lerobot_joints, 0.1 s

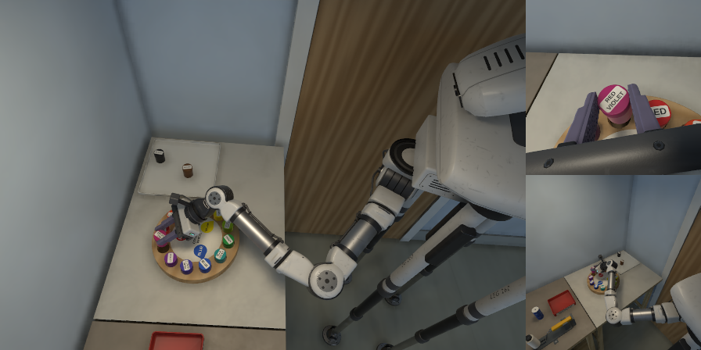R joints -74 71 81 100 -24 -73 118, 851 331 108, 64 51 -57, 61 -79 -2, 35. Torso joints 628. Base. Camera 483 683 1029, 14 -59 -80, -94 -33 8
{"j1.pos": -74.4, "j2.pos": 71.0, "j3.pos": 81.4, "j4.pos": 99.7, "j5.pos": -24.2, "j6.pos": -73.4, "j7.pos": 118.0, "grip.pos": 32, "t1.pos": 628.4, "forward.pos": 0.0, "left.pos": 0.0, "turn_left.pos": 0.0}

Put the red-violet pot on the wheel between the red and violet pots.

{"j1.pos": -75.0, "j2.pos": 69.8, "j3.pos": 82.6, "j4.pos": 99.3, "j5.pos": -22.6, "j6.pos": -72.3, "j7.pos": 117.6, "grip.pos": 23, "t1.pos": 628.4, "forward.pos": 0.0, "left.pos": 0.0, "turn_left.pos": 0.0}
